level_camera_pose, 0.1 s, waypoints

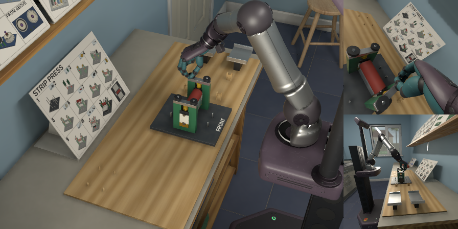R 72 1063 1440, 0 100 0, -100 0 -8, 0, tips 29 49 116, 22 55 123, 5 61 124, -10 43 56, -22 42 51. Base. Camera 1237, 0 66 75, 100 0 0
R518766610500600500400500492000t500500500i500500500m500500500r500500500l500500500 B500500500

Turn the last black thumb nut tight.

R518766611500600500400500504000t491512496i498486496m500484494l501499501
